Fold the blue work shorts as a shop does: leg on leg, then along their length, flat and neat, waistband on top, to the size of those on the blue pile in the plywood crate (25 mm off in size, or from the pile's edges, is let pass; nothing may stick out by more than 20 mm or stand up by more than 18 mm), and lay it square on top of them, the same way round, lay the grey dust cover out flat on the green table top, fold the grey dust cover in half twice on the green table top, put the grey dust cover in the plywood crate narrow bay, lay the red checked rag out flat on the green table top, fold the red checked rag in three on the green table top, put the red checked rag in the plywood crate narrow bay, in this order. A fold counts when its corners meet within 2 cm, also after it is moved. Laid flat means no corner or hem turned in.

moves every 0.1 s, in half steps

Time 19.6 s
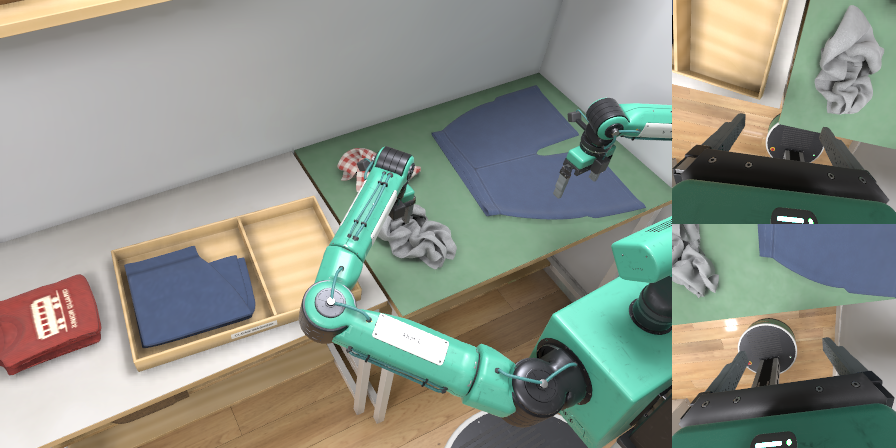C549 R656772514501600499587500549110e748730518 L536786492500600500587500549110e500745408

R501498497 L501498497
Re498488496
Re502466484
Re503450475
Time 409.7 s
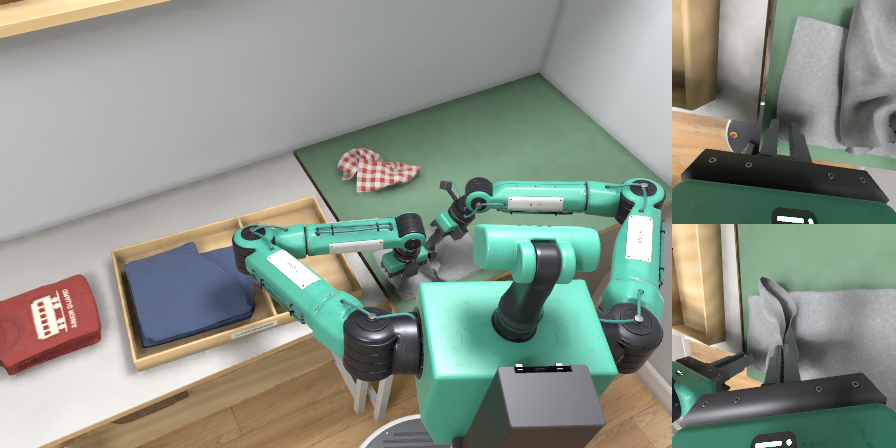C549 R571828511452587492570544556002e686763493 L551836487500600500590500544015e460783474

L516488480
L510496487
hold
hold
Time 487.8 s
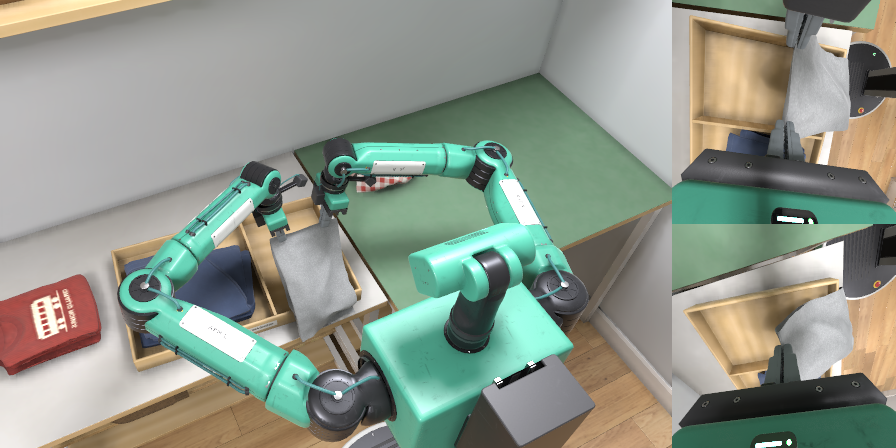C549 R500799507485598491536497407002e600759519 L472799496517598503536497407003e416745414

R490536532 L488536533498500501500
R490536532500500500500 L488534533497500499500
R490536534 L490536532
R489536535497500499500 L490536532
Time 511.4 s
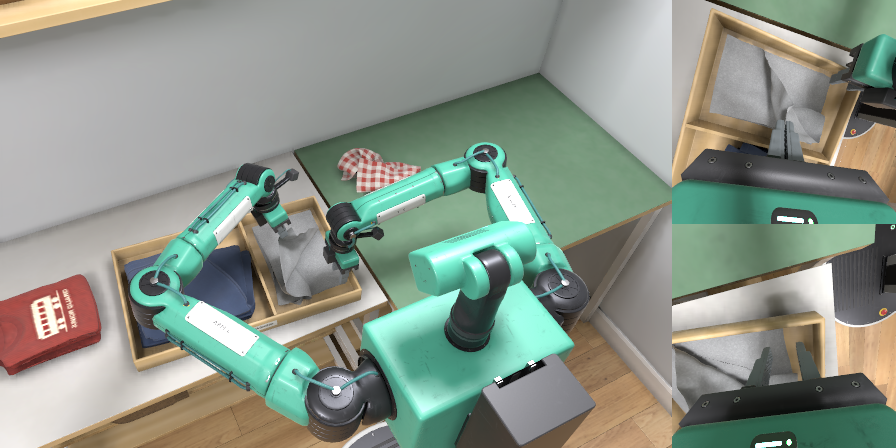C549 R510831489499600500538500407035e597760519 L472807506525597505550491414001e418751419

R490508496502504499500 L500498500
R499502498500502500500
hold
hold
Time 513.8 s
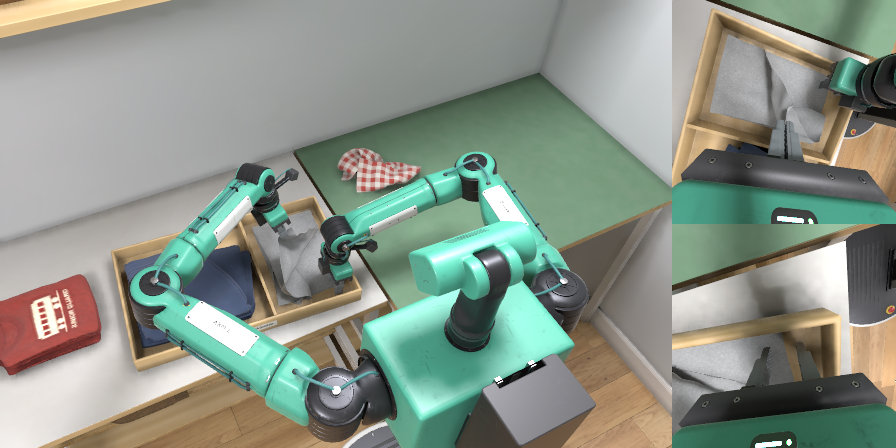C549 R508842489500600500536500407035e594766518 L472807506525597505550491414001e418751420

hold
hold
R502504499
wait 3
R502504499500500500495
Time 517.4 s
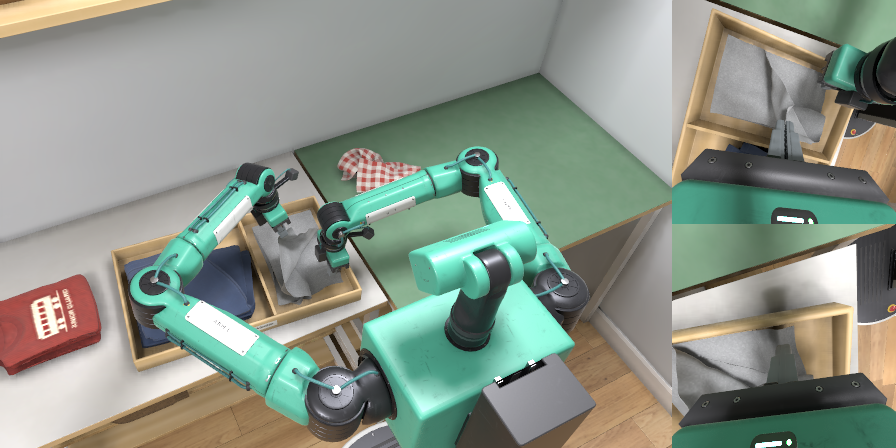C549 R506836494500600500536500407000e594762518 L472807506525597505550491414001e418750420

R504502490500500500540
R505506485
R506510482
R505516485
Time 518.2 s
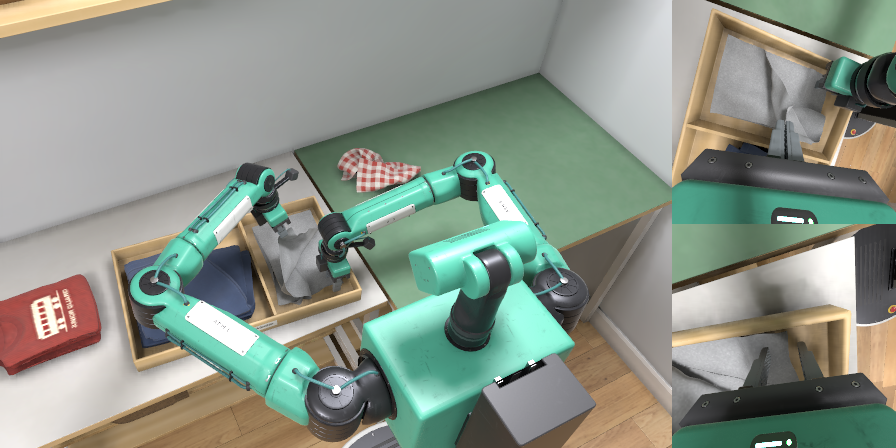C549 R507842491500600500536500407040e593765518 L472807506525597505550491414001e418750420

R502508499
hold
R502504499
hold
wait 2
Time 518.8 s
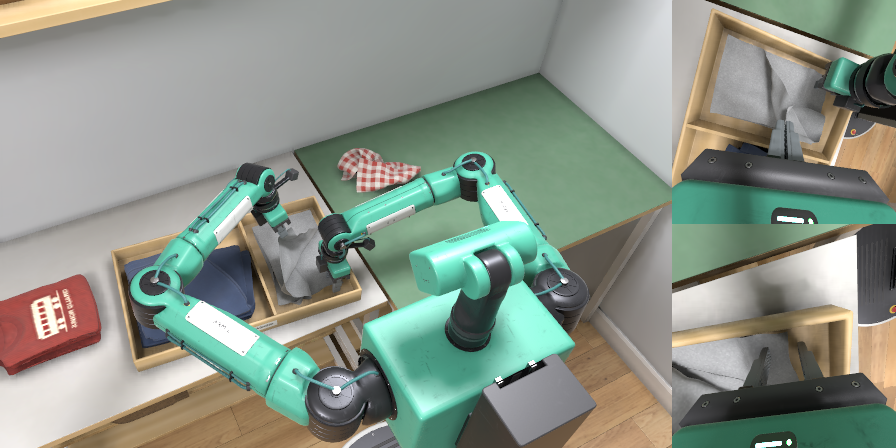C549 R507842491500600500536501407040e593765518 L472807506525597505550491414001e419750420

R502504499500500500495
hold
R502504499497500499495
R501504502
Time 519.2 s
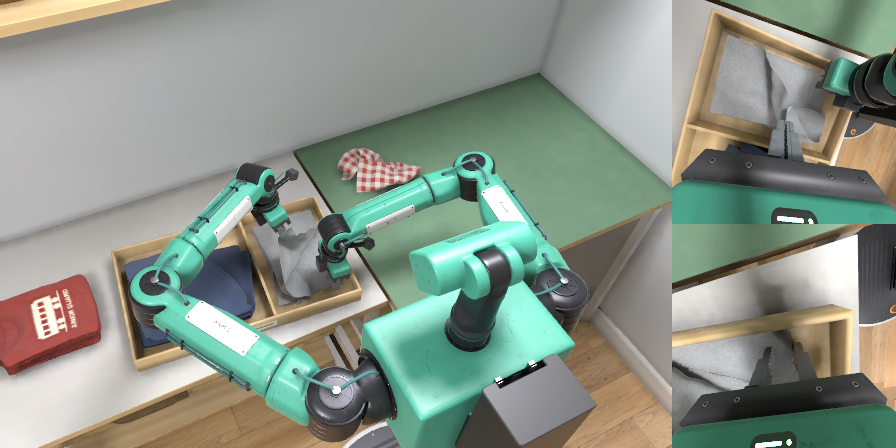C549 R507842491500600500536500407030e593765518 L472807506525597505550491414001e418750420

R501504502498500501495
R501504502
R501504502500500500495
R502504504
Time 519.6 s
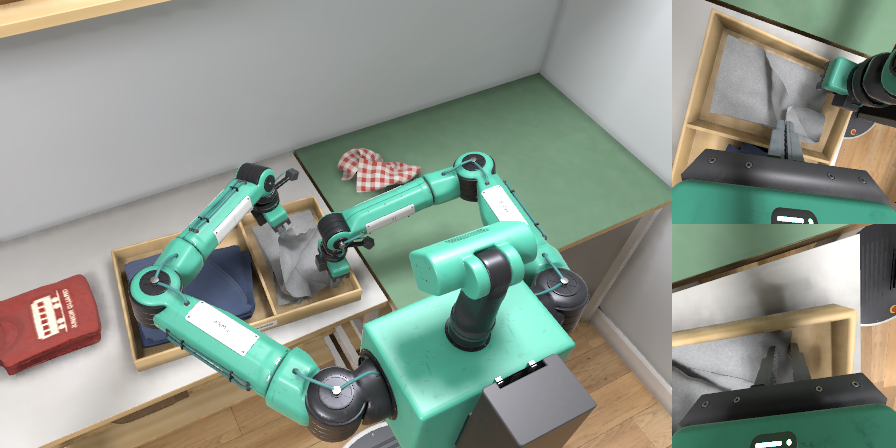C549 R506842492500600500536500407020e593766517 L472807506525597505550491414001e419750420

R502504504500500500495
R500504504
R502504504500500500496
R502504504
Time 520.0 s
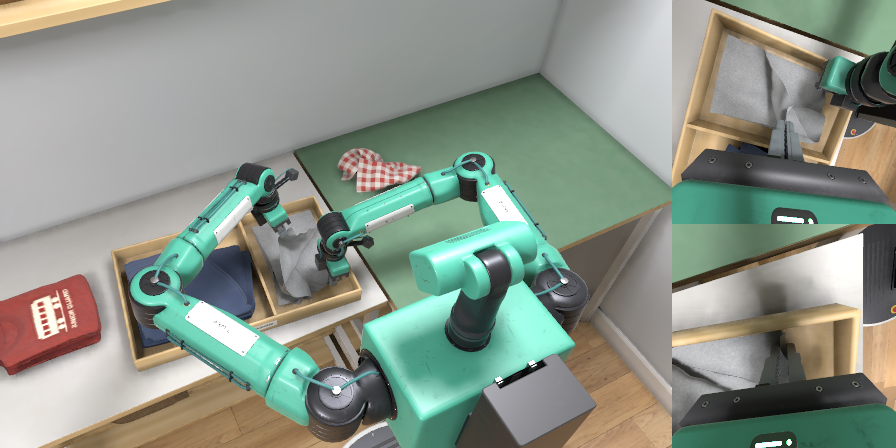C549 R506842492500600500536500407011e593765517 L472807506525597505550492414001e418750420

R502504504500500500496
R502504504
R502504504
R502504504
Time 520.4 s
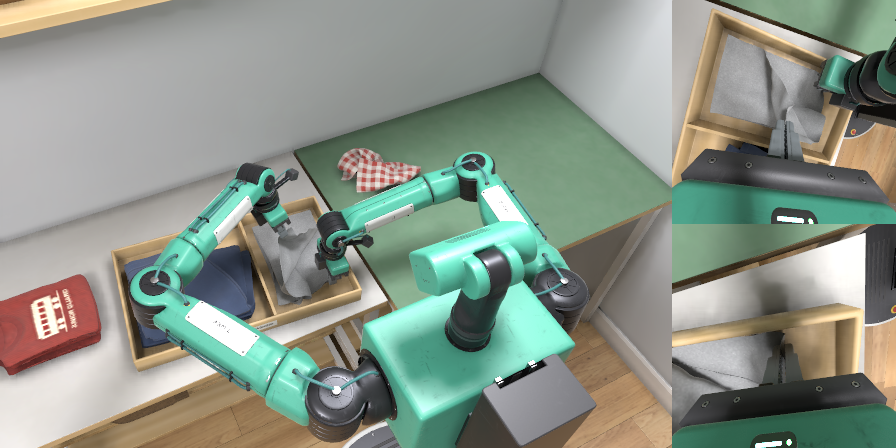C549 R506842493500600500536500407006e593765517 L472807506525597505550492414001e418750420

R500504504
hold
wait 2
R503502501
R503498501
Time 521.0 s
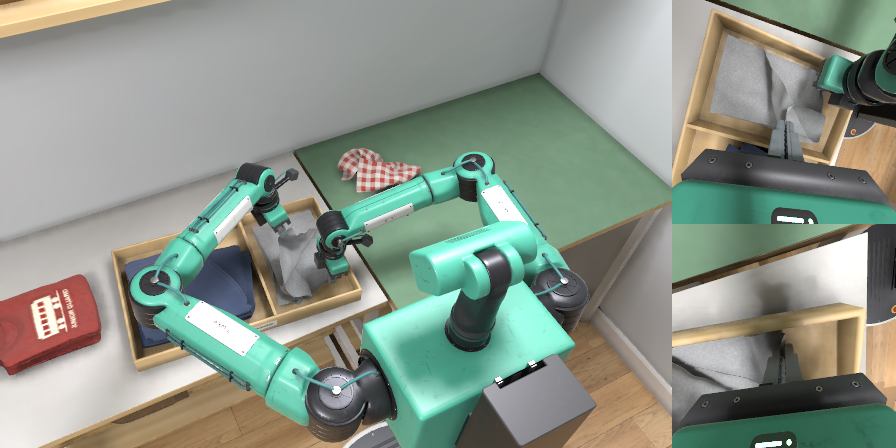C549 R506842494500600500536500407005e593765517 L472807506525597505550491414001e418750420

hold
R502496499500500500495
R501492497
R502488499
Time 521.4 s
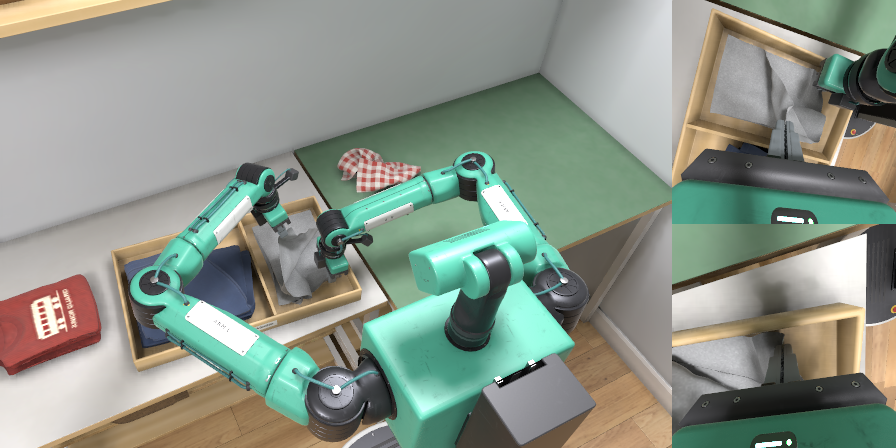C549 R506841494500600500536500407002e593765518 L472807506525597505550491414001e418750420

R501476502
R500468504
R499474503
hold
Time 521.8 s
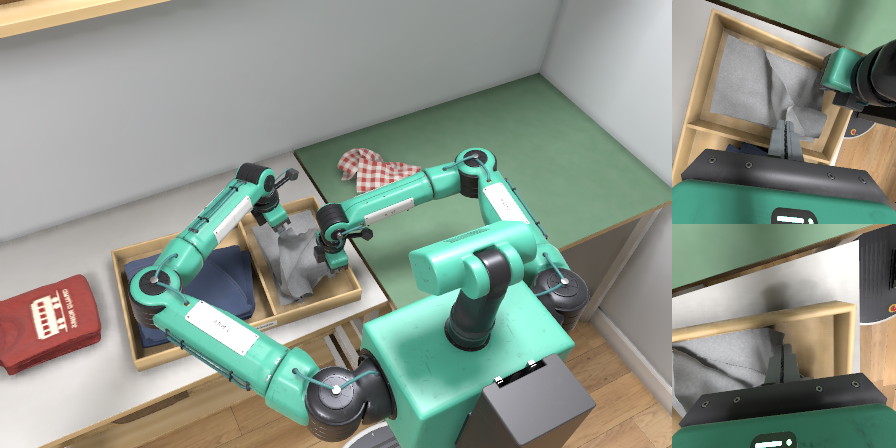C549 R505836494500600500536500407002e593763518 L472807506525597505550491414001e418750420

hold
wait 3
R504500500
hold
R504498500
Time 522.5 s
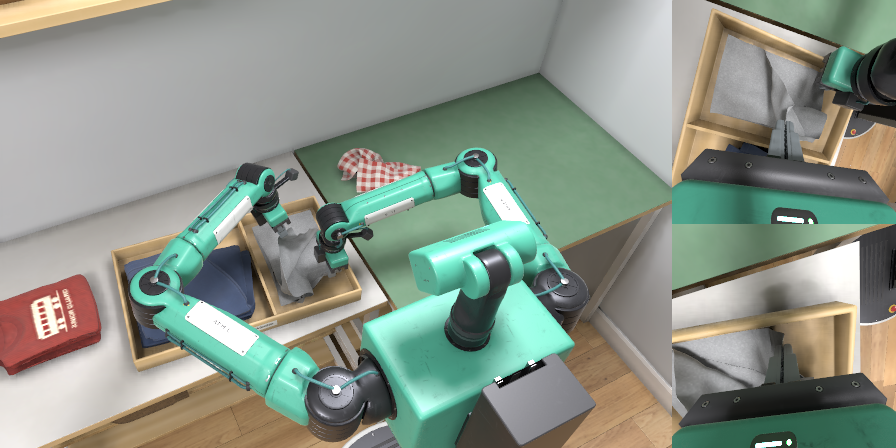C549 R506837495500600500536500407002e593763518 L472807506525597505550491414001e418750420

hold
hold
R507484501499496503500 L503494497500496500500
R513468505500492504500 L505488496500490500500
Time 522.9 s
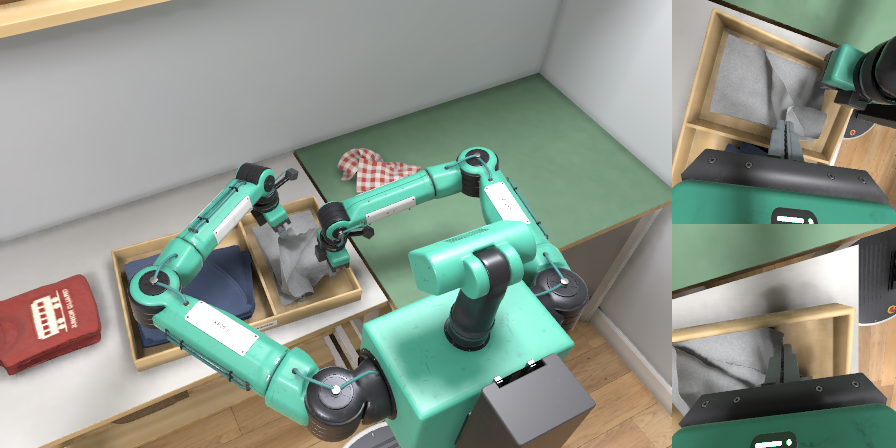C549 R506835495499600500538500407002e594762518 L472807506525597506552491415001e418750419

R521446509500486506500 L508478494500484500500
R526432511499480509500 L511472491500480500500
R530426514499476509500 L511470489500478500500
R532426515499476509500 L509472490500478500500
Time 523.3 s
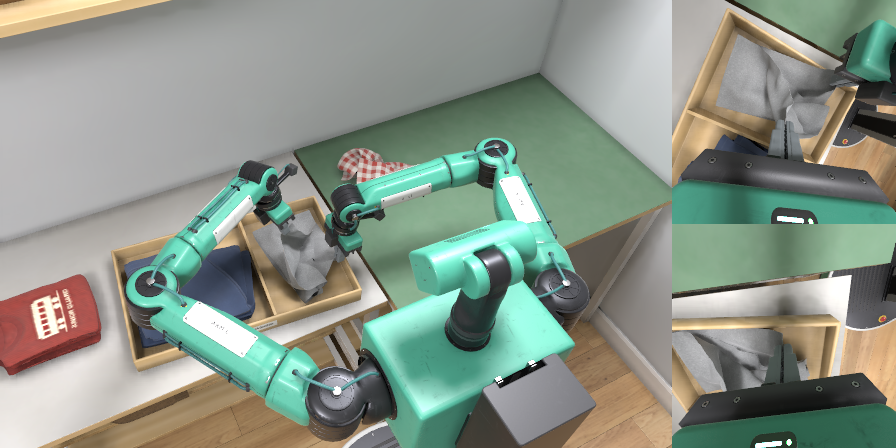C549 R511821498493600500551503414002e603756520 L474801504524597509564491423001e418748418

R535428516500476511500 L508470488500478500500
R535432516500478511500 L509470485500476500500
R537436517503478507500e554470499 L511468485500476500500
R540438518507476506500 L509466485502476499500e497476488
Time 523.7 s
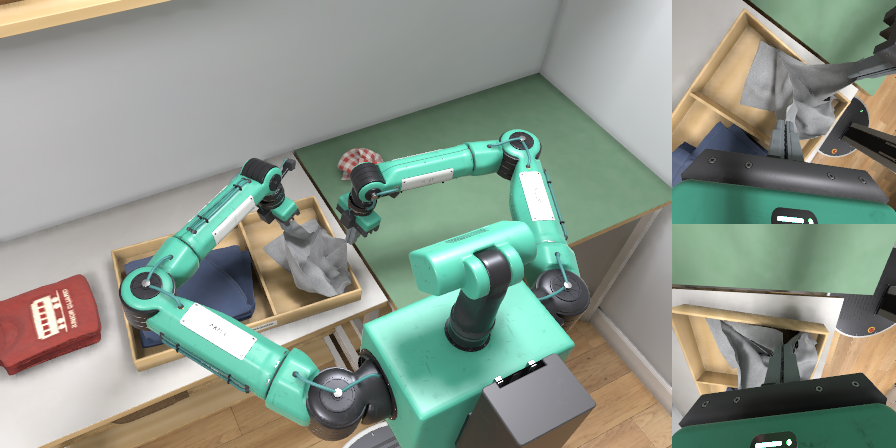C549 R519807502486599499564508423002e616750520 L476795502522597513576492435001e416745415

R544442518510474504500 L508466484502478499500
R548442517512474504500 L508462482504476500500
R552448515512476504500 L507466480504476500500
R554448516512476504500 L507464480504478500500
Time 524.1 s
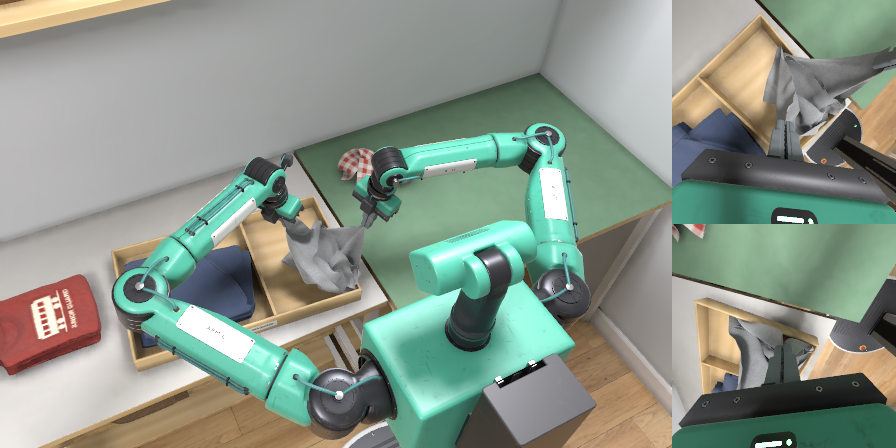C549 R529796506482598505576517437002e628744519 L477788498520596520586493449001e415739411

R556448516514474503500 L506464478504478500500
R560450514514474503500 L505462476504476500500
R562452513514476503500 L505462476503476501500
R562452513512476504500 L505460476503476501500
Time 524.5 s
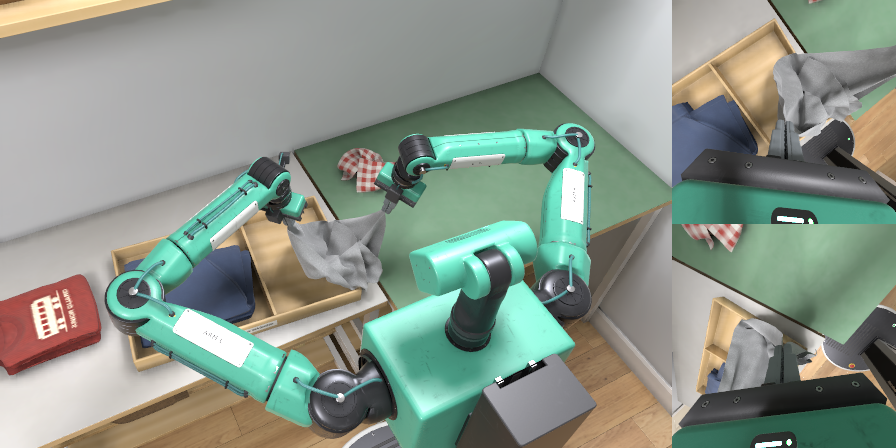C549 R541786509478597511585524454002e642741516 L478781494515595526593495464001e414735406

R562452513512474504500 L507462475504476500500
R561452512514474503500 L506460474505476502500e499472481
R560452510514474503500 L506460474504478500500e502470484
R560452510513476501500 L506460474504478500500
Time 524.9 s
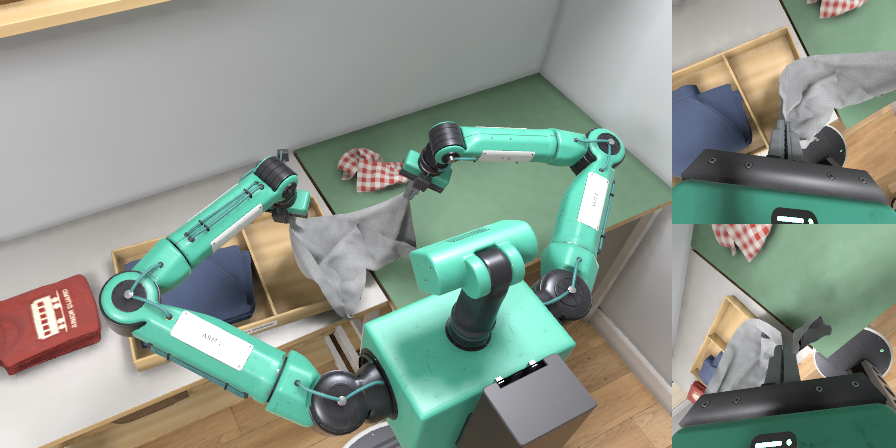C549 R554776512473595516592530474002e657740510 L479772489510594531598496480001e414730402

R558454510513476501500 L508462473504476500500
R557454511514478498500 L509460475505476502500
R558452510517478495500 L509460475508478503500
R558452509518480492500 L509460475510480502500
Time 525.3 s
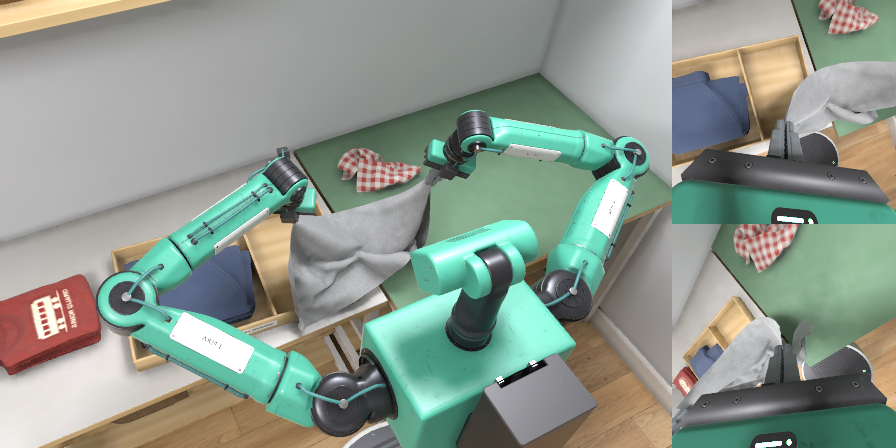C549 R566766514472593522595530492002e669740504 L481765484503593537600498496001e414724399

R558452509520482490500e538488471 L511460474510480502500
R558454509520482490500 L510458472508480503500
R558454509520482490500 L510458472508480503500
R560452508520480490500 L512458471510480502500e510466487
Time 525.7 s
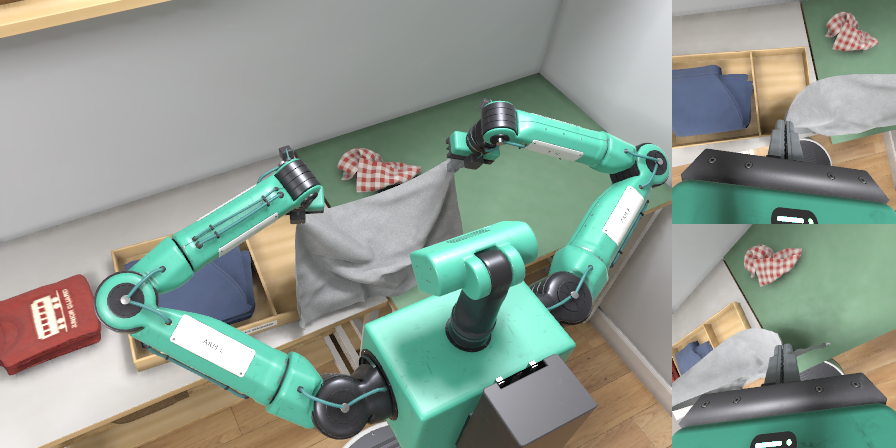C549 R576758516474592530597525507002e678738497 L483757479496591542600500509001e416719396

R557454507520480490500 L512458471510480502500e512464486
R556454505520482490500 L511456469510478502500
R556456505520482490500 L512458467510478502500
R556452505520480490500 L512456467510480502500
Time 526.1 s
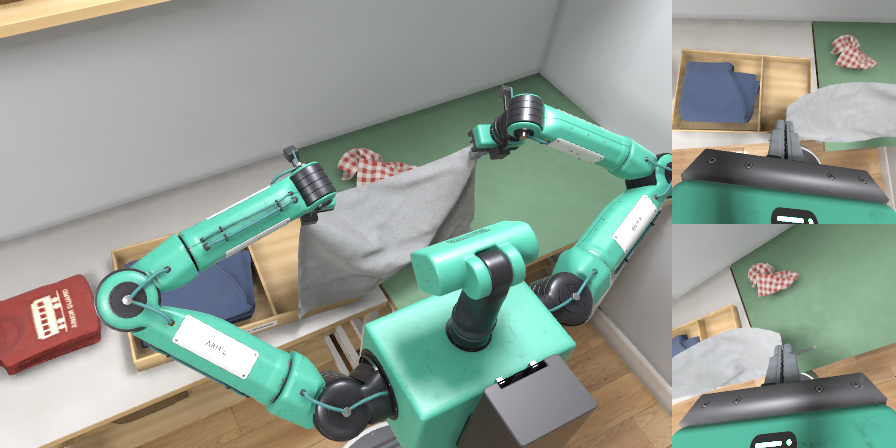C549 R590748518476588540596515526002e685739491 L486747472487587548597500526001e418712393

R558454504520480490500 L512456467508480503500
R557456502520482490500 L513458469508480503500
R551460503518484492500 L512460471508482503500
R544464501517486493500 L511464474508484503500
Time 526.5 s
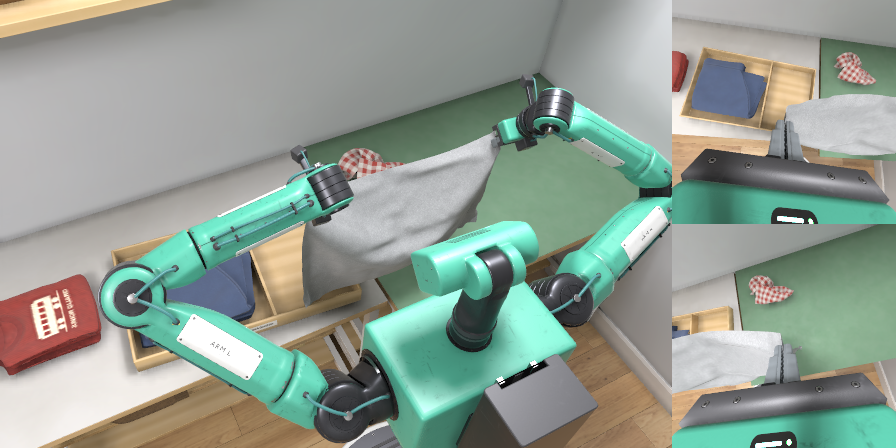C549 R601739520475584549592505539002e692742485 L489739467479583551592501538001e422705391

R532472500510490494500 L506474478505486502500
R522480500507492495500 L504482483504490500500
R510490498506496498500 L501490491
hold
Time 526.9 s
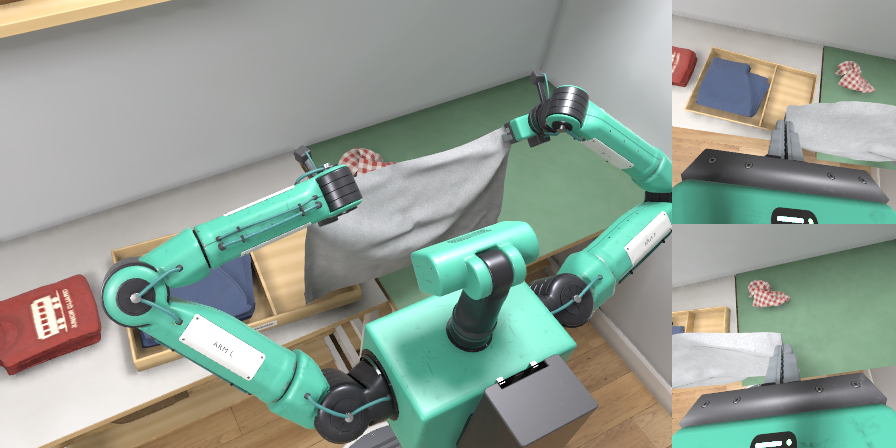C549 R605736520475582552590500543002e695743482 L490736464475582552590500543001e424701390

hold
hold
hold
hold
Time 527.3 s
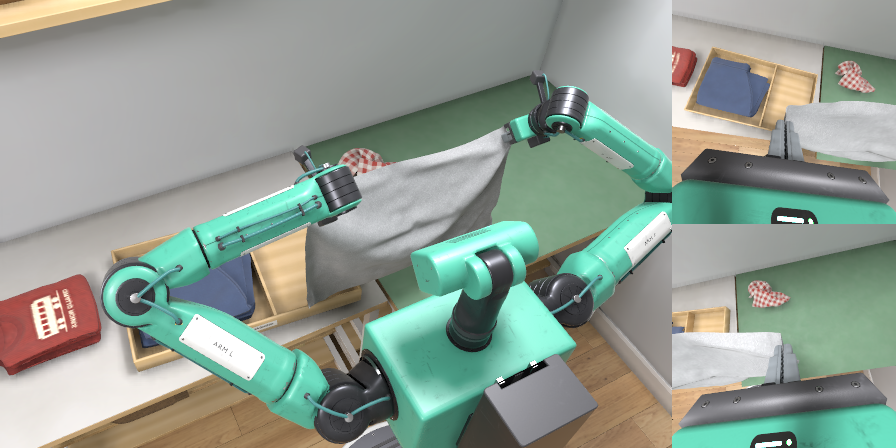C549 R605736520475582552590500543002e695743482 L490736464475582552590500543001e424701390

R497496497 L498500496
R496496495
hold
R498498496 L498498496
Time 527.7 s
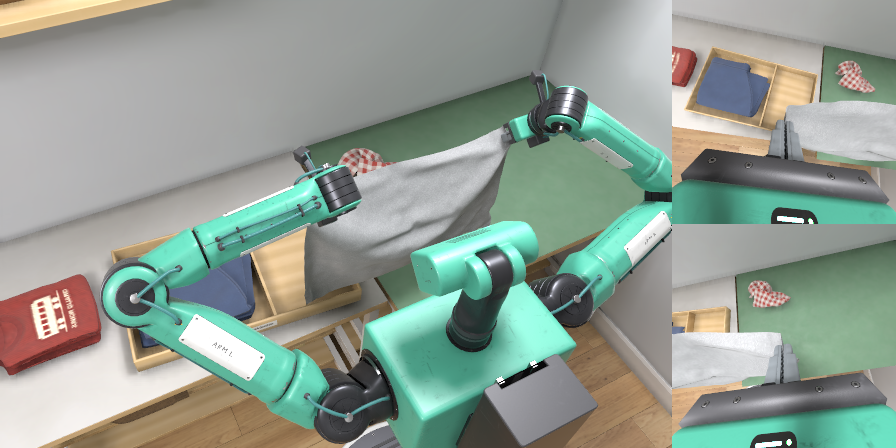C549 R605736520475582552590500543002e694743482 L490736464475582552590500543001e423702390

hold
hold
hold
hold
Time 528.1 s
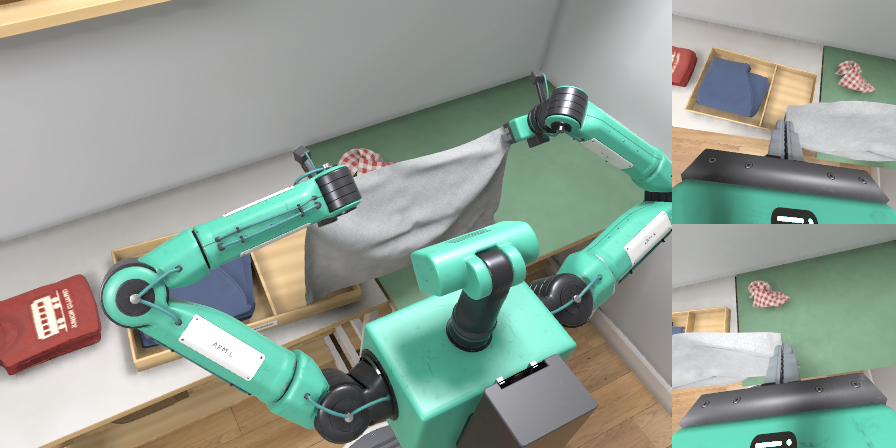C549 R605736520475582552590500543002e694743482 L490736464475582552590500543001e423702390

hold
hold
hold
hold
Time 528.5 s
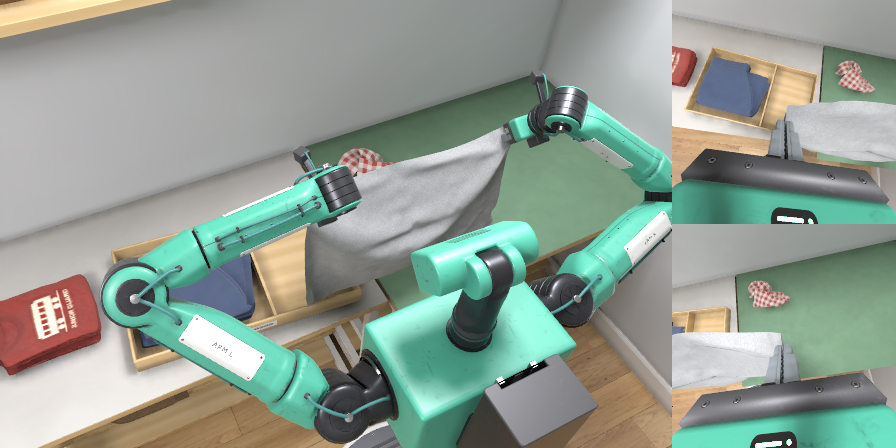C549 R605736520475582552590500543002e694743482 L490736464475582552590500543001e423702390

hold
hold
hold
hold
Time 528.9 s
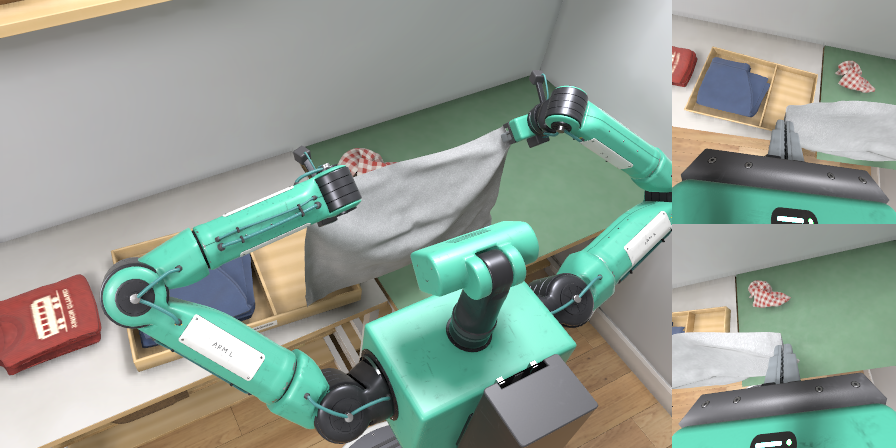C549 R605736520475582552590500543002e694743482 L490736464475582552590500543001e423702390

hold
hold
hold
hold
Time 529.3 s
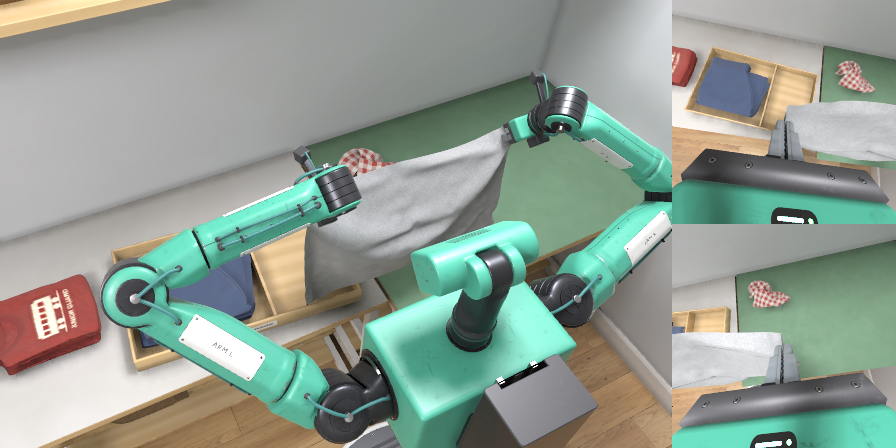C549 R605736520475582552590500543002e694743482 L490736464475582552590500543001e423702390

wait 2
B499497500
B498490500
B495480500
B493470500
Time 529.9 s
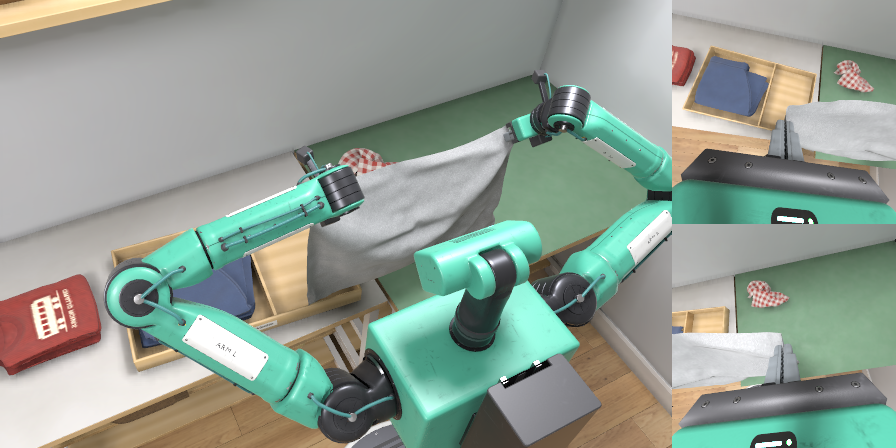C549 R607736520475582552590500543002e698743483 L492736465476582552590499543001e427702391

B490460501
B488452501
B486445501
B485439500
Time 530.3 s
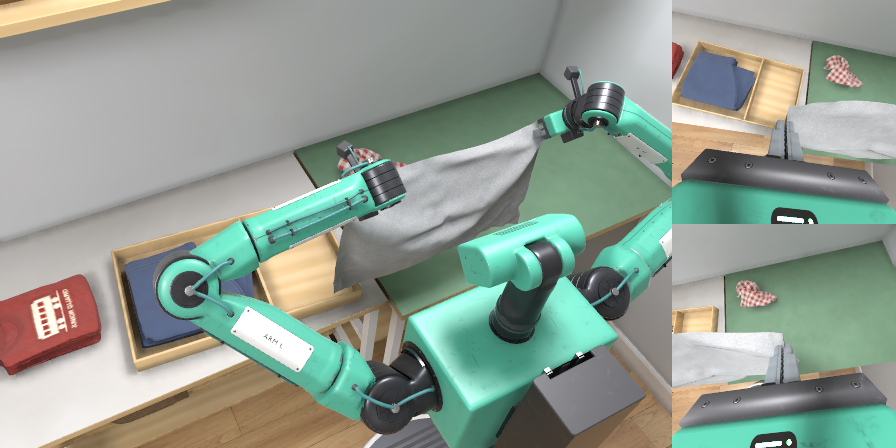C549 R627736524475582552590500543002e717743487 L512736468475582552590500543001e447702394

B484434500
B484433501
B483430501
B483432501
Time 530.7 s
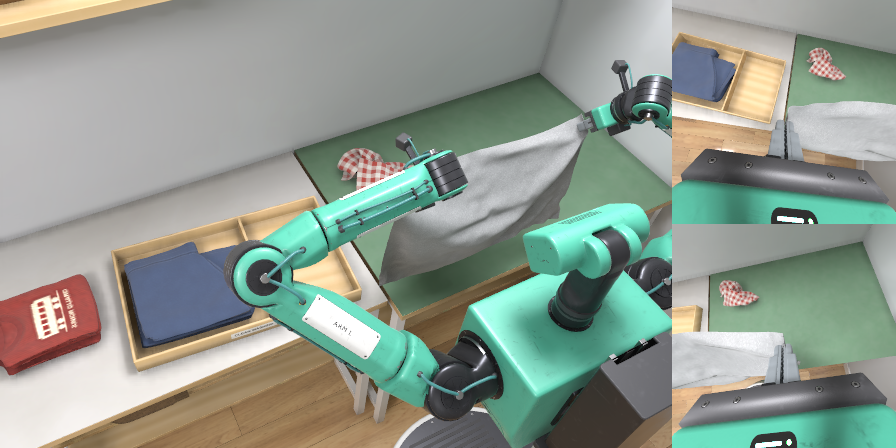C549 R656736530475582552590500544002e746743493 L541736474475582551590500544001e475702400

B484435500
B485437500
B486443500
B487448501
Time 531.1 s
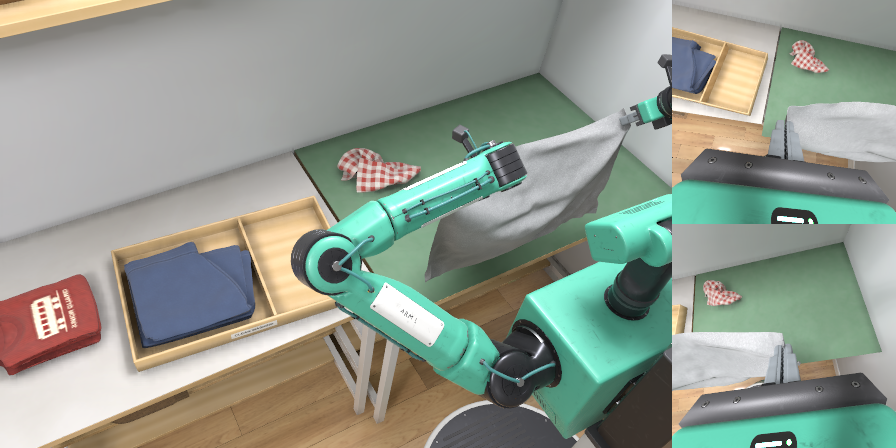C549 R680736535474582552590501544002e772743499 L565736479475582551590500544001e501702405

B489457501
B492466500
B494476500
B497486500
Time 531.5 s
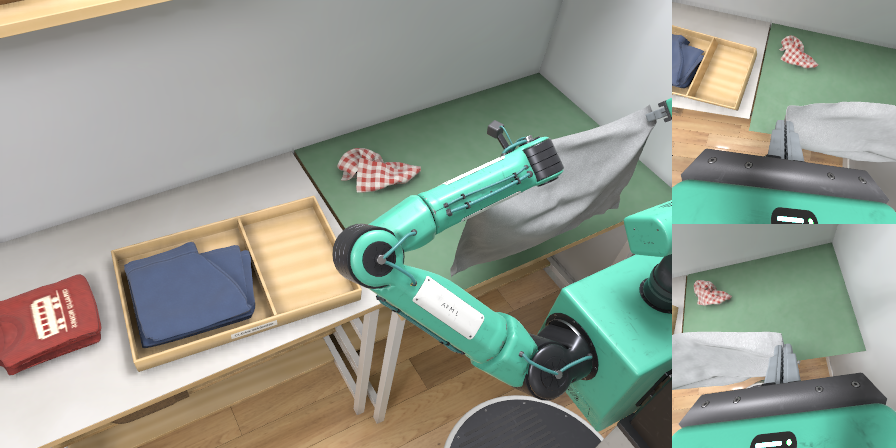C549 R698736539474582552590501544002e787743502 L583736483475582551590500544001e516702408

hold
hold
hold
hold
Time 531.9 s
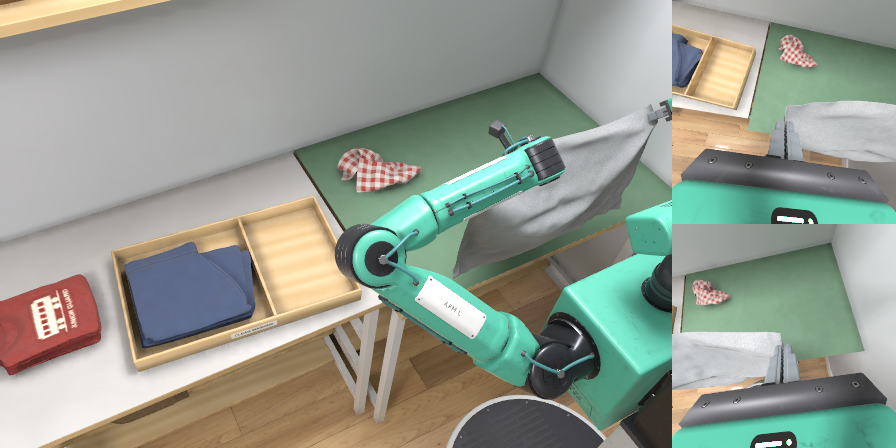C549 R698736539475582552590500544002e788743502 L583736483475582551590500544001e518702408

hold
hold
hold
hold
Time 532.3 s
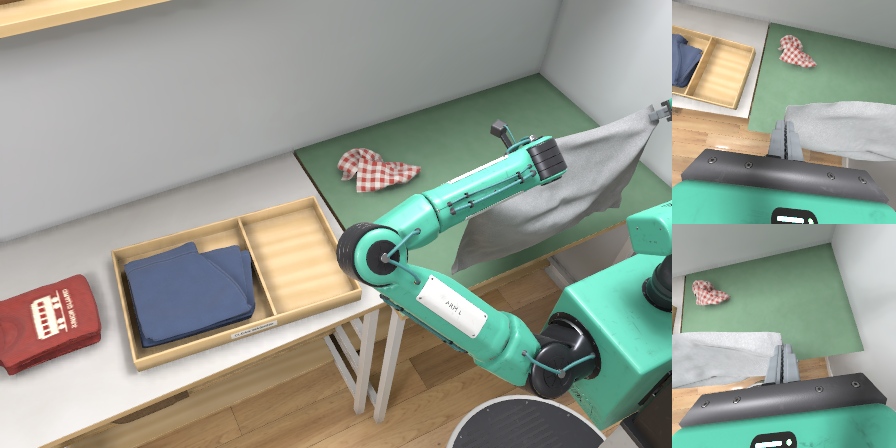C549 R699736540474582552590500544002e788743502 L584736483475582551590500544001e518702409

hold
hold
R493500483497500499500 L491502484497500499500
R485506469495500498500 L483506468495500498500
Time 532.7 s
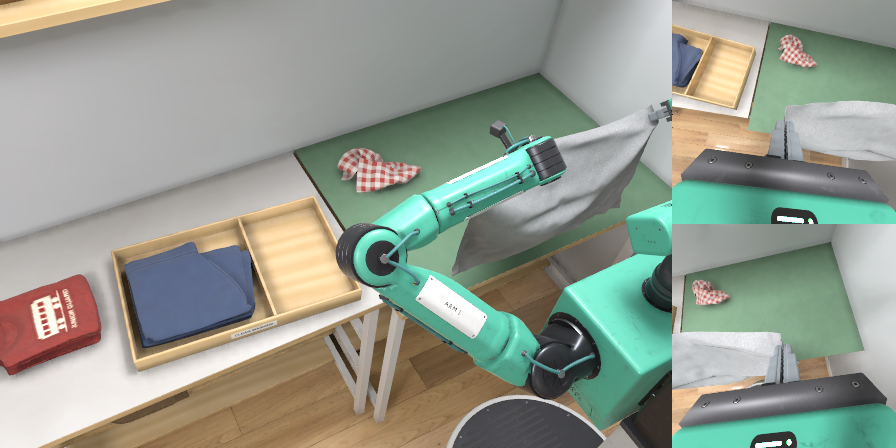C549 R698736539475582551590501544002e788743503 L583736482475582551590500544001e517702408

R476512452491500495500 L470514449491500495500
R470518439488500492500 L464520439489500494500
R470524437486500493500 L462526440486500493500
R473530444486500493500 L464532445486500493500
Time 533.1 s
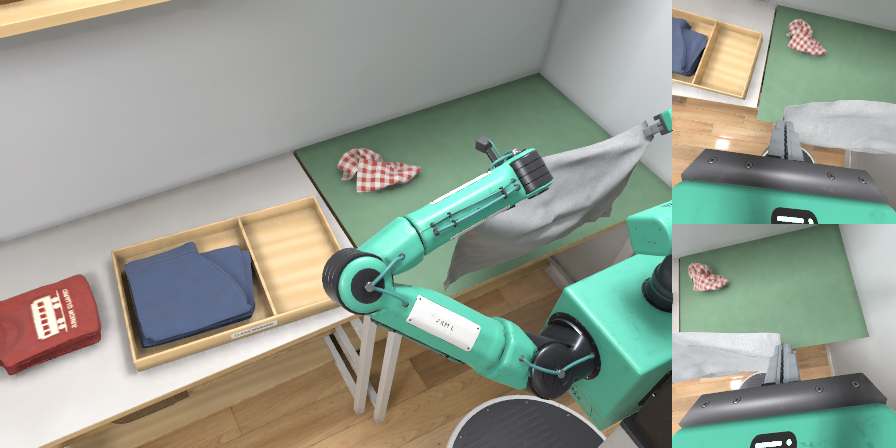C549 R693740528479587545590500543002e784739506 L577740472479587545590500543001e511709398

R479534461486500493500 L472534459487498495500
R484538472486500493500 L479536470485500495500
R487542479484500492500 L485542478484500494500e488524486
R489548485482500492500 L486548482484500492500e487524490
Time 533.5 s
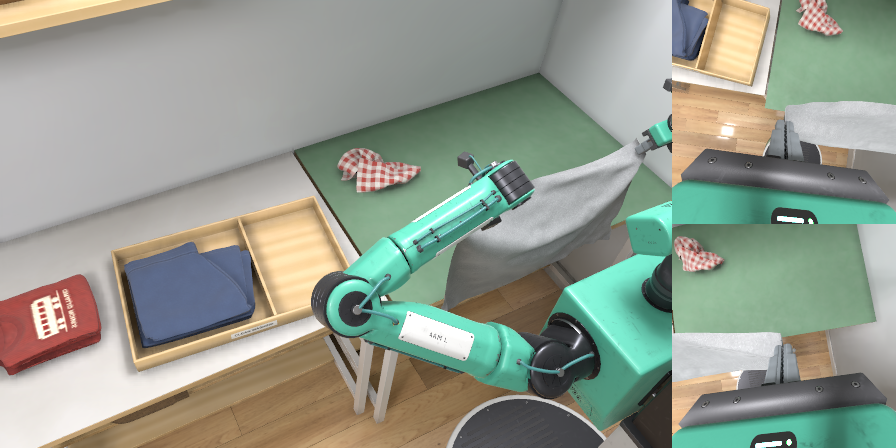C549 R689747522483591537590500543002e781738510 L572747465483591537590500543001e507716393

R491552489484500492500 L488554486484498492500e488528496
R493560488484498492500 L490560487482498492500e489532500
R493566488484498492500e496516506 L493566488482500492500e488532503
R494566490484500494500e500512504 L494566490484500492500
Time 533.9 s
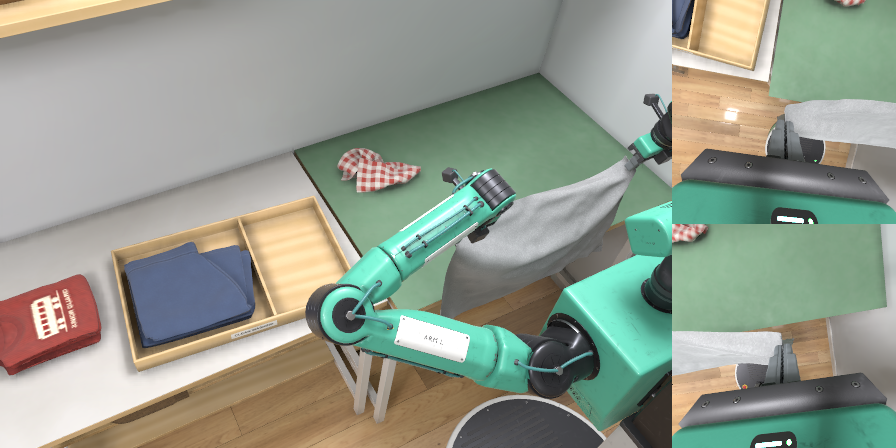C549 R687761519489597524590500544002e779741512 L569761463489597523590500544001e505722392

R498566490484500494500 L495564489486500493500
R499562492486500493500 L498560490487500495500
R502548495490500496500 L501546493490500496500
R501532497494500496500 L502534495492500497500
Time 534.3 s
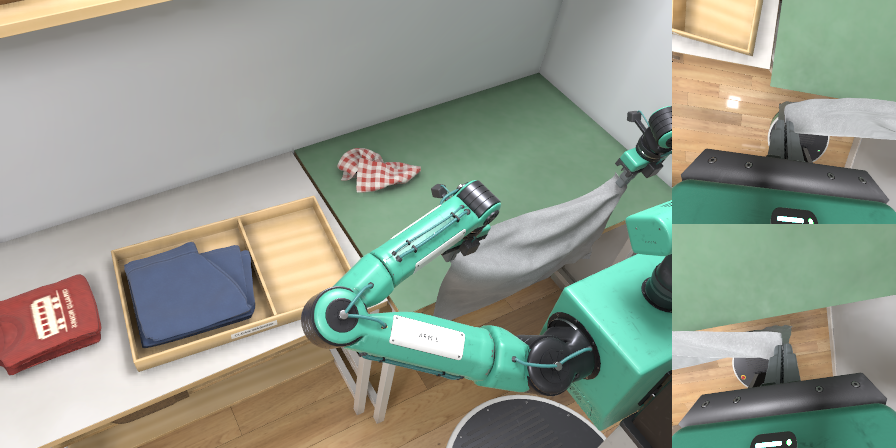C549 R687774518494599514590500543002e779744512 L569774461493599514590500543001e503727393

R501516497 L501516497
hold
hold
hold
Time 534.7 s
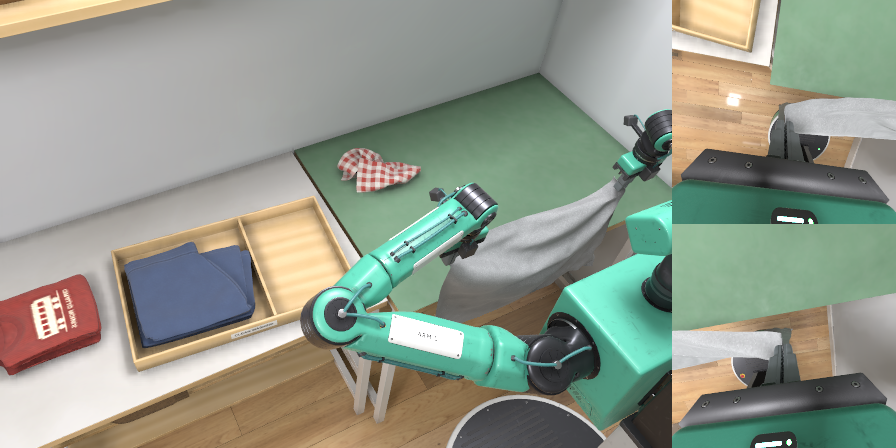C549 R687776518494599513590499543002e779745513 L569776461494599512590500543001e503728394

hold
hold
R502498499
hold
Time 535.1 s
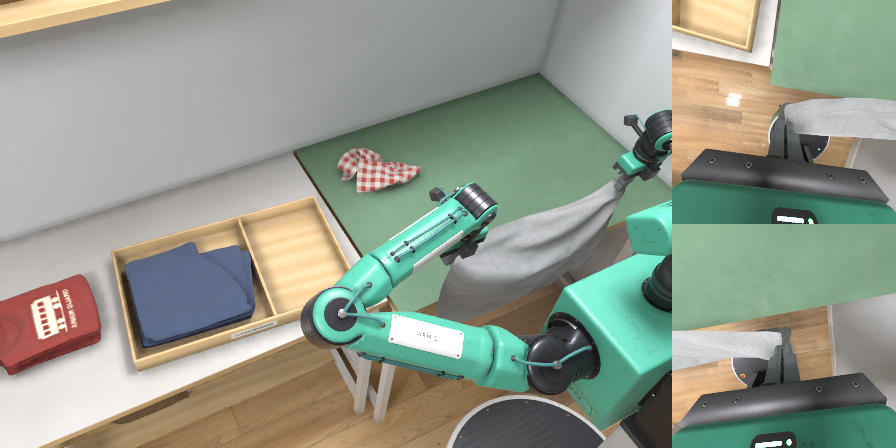C549 R687776518494599513590499543002e779745512 L569776461494599512590500543001e503728394

R502498499 L502498499
hold
hold
R501498497
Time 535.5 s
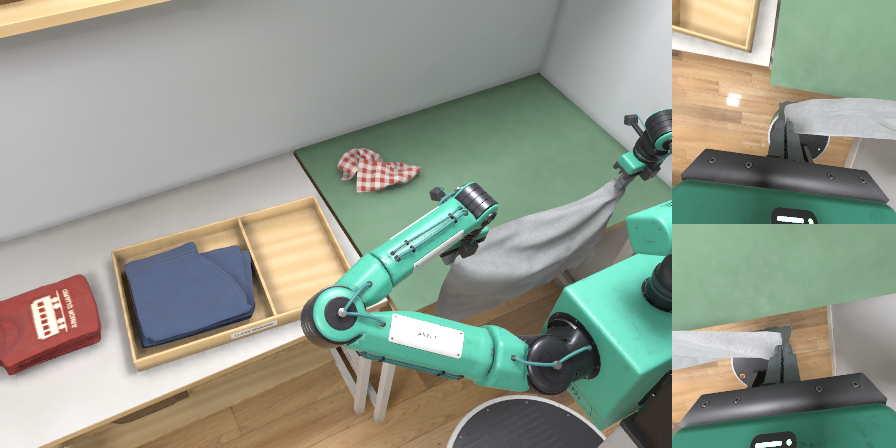C549 R687776518494599513590499543002e779745512 L569776461494599512590500543001e503728394

hold
hold
hold
hold
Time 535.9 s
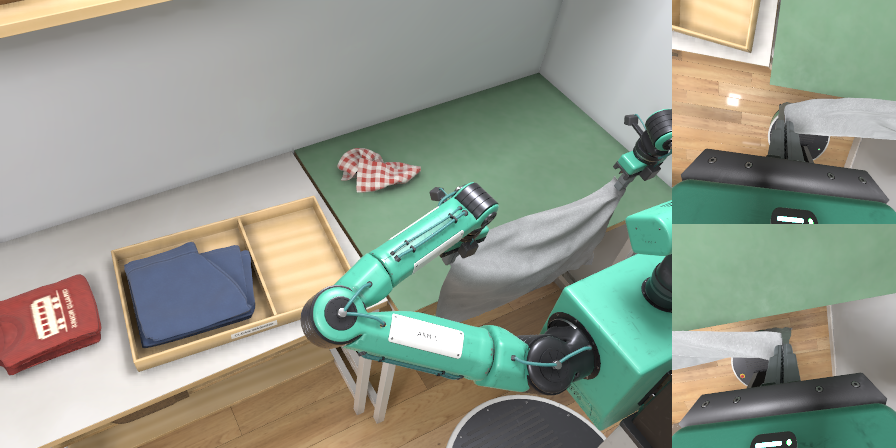C549 R687776518494599513590499543002e780745512 L569776461494599512590500543001e503728394

hold
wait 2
R495504509 L495504509
R491510521501500502500 L489510520502500499500
R483518537 L482518535
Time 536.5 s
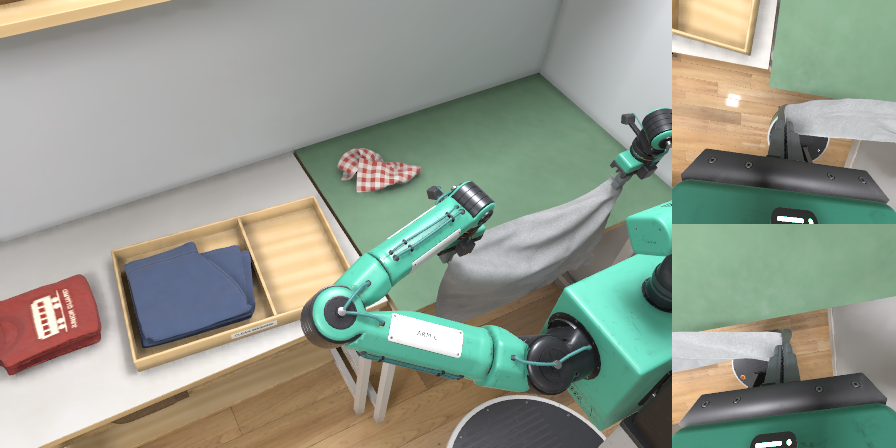C549 R686777521494599513590500543002e779746513 L567777464494599513590500543001e502729395

R479522548501500502500 L477524549504500498500
R475526554 L475528554e500510522
R475528554502500504500 L476528553
R476528553e483504516 L478528550504500500500
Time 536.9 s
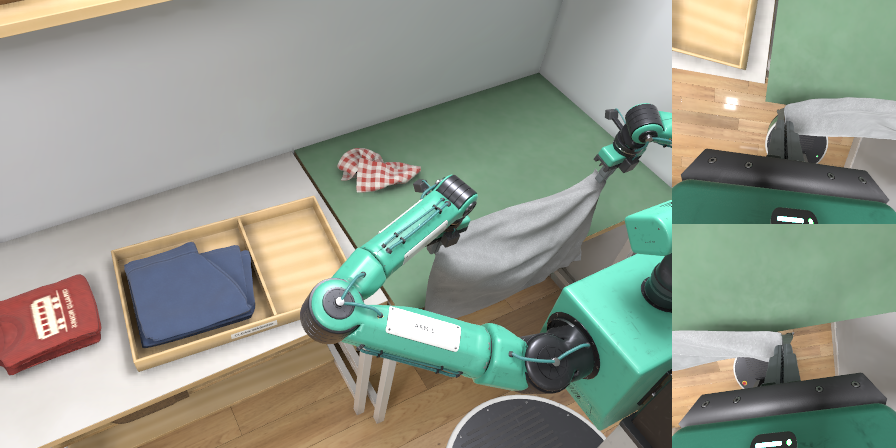C549 R680783533492599513590502543002e775748516 L562783476495599514590499543001e502731399

R478530552 L476530551
R478530550503498503500 L475530549
R476532551 L476532551504500498500
R476532551502500504500 L476532551
